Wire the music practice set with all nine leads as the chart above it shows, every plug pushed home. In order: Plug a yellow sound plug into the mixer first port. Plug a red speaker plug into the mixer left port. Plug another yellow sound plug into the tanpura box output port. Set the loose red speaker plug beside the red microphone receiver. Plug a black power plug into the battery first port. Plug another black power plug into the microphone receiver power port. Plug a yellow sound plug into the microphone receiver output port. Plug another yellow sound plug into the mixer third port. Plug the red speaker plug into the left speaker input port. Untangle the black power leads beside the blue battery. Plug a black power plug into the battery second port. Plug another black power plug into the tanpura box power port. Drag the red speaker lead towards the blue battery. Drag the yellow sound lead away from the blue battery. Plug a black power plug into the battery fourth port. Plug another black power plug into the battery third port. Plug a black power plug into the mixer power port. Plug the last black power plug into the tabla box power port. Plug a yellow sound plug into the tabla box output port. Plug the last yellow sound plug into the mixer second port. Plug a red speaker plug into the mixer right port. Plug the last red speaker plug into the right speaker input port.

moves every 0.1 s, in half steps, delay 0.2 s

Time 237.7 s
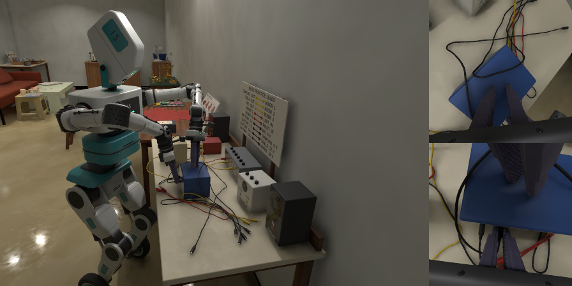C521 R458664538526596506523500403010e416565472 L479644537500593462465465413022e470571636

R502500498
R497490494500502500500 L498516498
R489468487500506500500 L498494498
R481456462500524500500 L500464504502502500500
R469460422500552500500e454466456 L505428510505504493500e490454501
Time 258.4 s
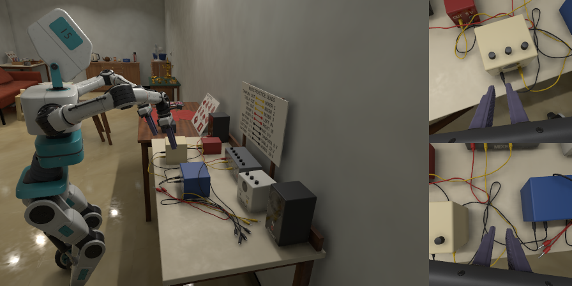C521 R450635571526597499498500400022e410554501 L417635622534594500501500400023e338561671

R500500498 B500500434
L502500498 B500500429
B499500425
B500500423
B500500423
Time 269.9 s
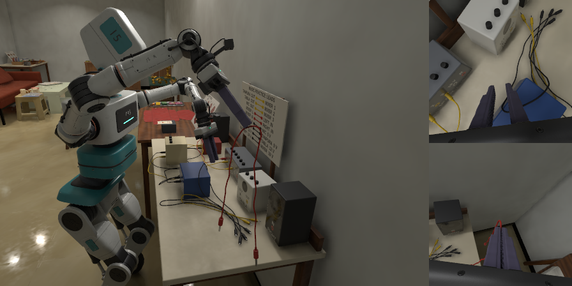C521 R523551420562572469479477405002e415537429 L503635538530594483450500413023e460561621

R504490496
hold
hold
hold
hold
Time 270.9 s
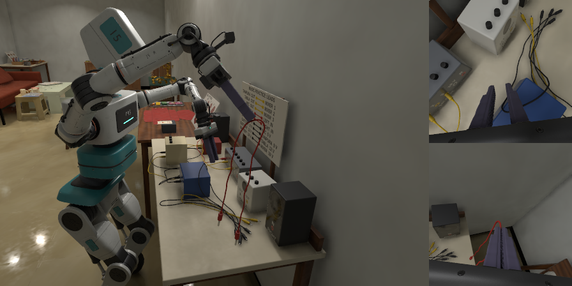C521 R524547418563571468480475405002e416536431 L503635538530594483450500413023e460561621

hold
hold
hold
hold
hold
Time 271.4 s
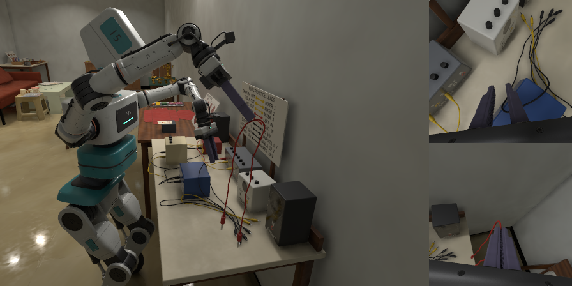C521 R524547418563571468480475405002e416536431 L503635538530594483450500413023e460561621

hold
hold
hold
hold
hold
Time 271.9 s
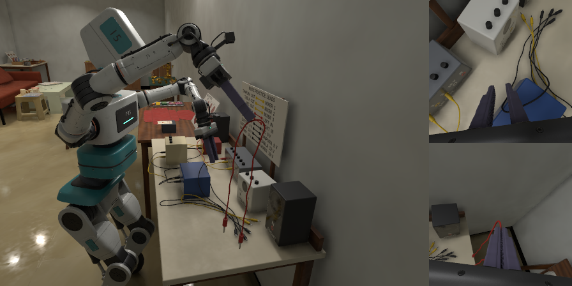C521 R524547418563571468480475405002e416536431 L503635538530594483450500413023e460561621

hold
hold
hold
hold
hold
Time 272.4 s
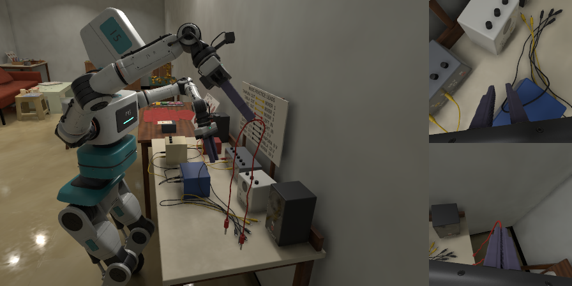C521 R524547418563571468480475405002e416536431 L503635538530594483450500413023e460561621

hold
hold
hold
hold
hold
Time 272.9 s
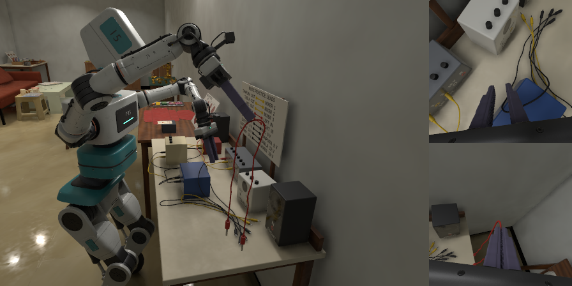C521 R524547418563571468480475405002e416536431 L503635538530594483450500413023e460561621

hold
hold
hold
hold
hold
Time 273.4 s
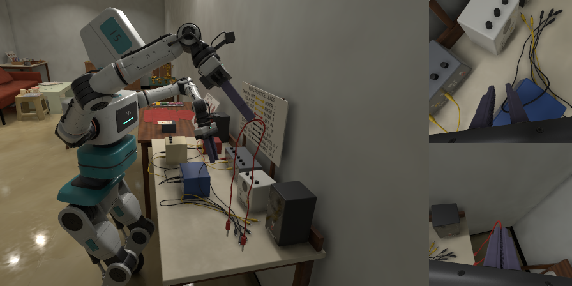C521 R524547418563571468480475405002e416536431 L503635538530594483450500413023e460561621

hold
hold
hold
hold
hold
R495508507502498500500
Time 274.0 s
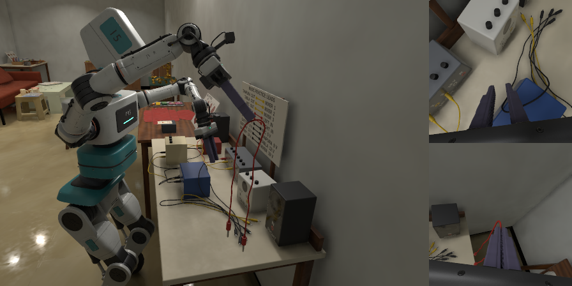C521 R524547418563571468480475405002e416536431 L503635538530594483450500413023e460561621

R487518513502498502500
R480526520502498504500
R474534526505498506500
R472538529505496506500
R471538531505496506500
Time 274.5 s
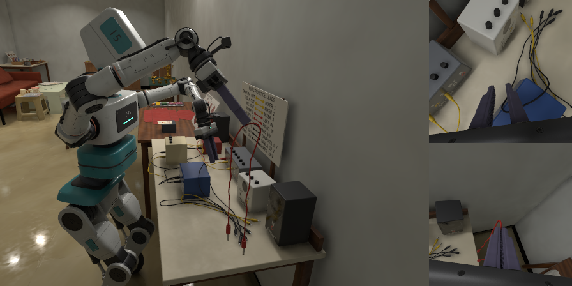C521 R521552422563572470482477405002e414537428 L503635538530594483450500413023e460561621

R465544537505496506500e476506478
R460554544505494508500e474508476
R452566550507494509500e476516474
R445574555507494511500e478520474
R443576557507492511500e480520476
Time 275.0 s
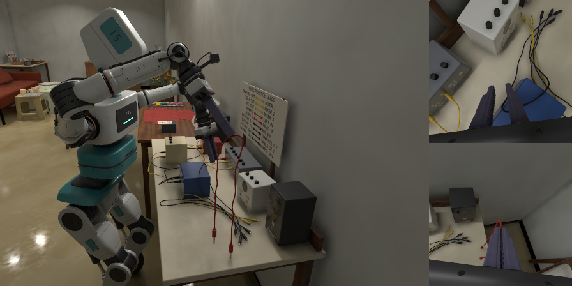C521 R511565432560576476487480403002e407540421 L503635538530594482450500413023e460561621

R443576559507492511500e482518478
R441578561507494511500
R441578559507494513500
R443576559507492513500
R443578559507494511500
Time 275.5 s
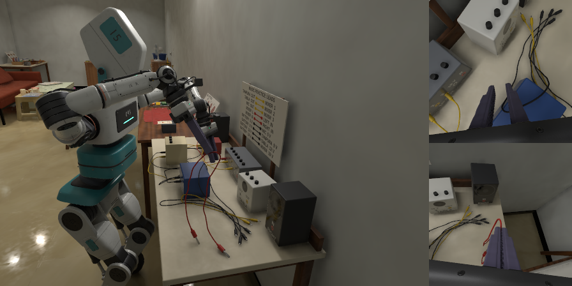C521 R495586448554583484494484401002e402545414 L503635538530594483450500413023e460561621

R445578559507494511500e500510496
R445580557505494514500e506506501
R445580555503496514500e516506505
R447582555503496516500e525506508
R447582555503496516500e529504511
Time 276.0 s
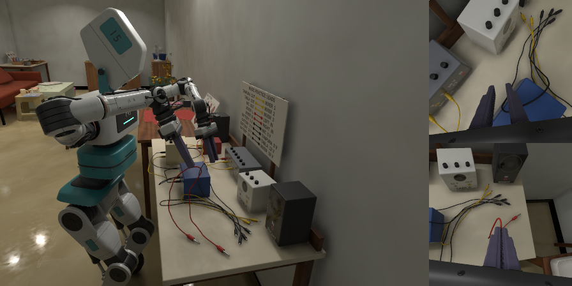C521 R480608464545589491501489401002e401549412 L503635538530594483450500413023e460561621

R447582555503498516500e536504517
R448584553503498516500e544506524
R448586553501498516500
R450586553501498516500
R450586551500500518500
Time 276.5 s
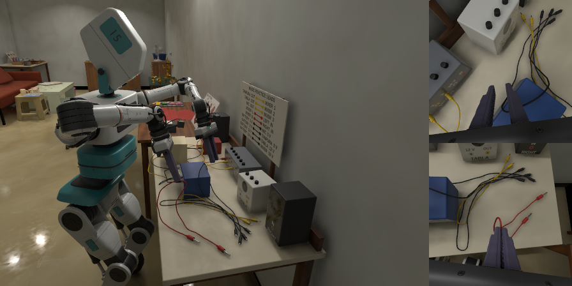C521 R464633481530595493505492400002e414551419 L503635538530594483450500413023e460561621

R452586550500500518500
R454584548500500518500e563524551
R460574542499500516500
R465562535499500512500
R471552531501500510500
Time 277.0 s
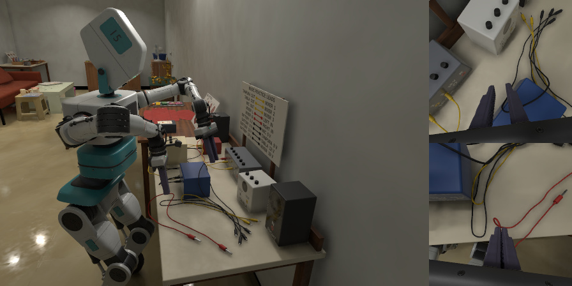C521 R452654493515598492506491401002e429556429 L503635538530594483450500413023e460561621

R474544526501500510500
R476542524501500508500
R478540522501500508500
R483530518501502506500
R491518511500500504500
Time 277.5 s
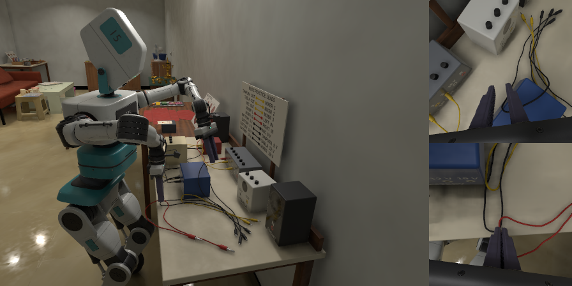C521 R444668501506599492507492401002e439564439 L503635538530594483450500413023e460561621

R494508505
hold
R500500500
hold
hold
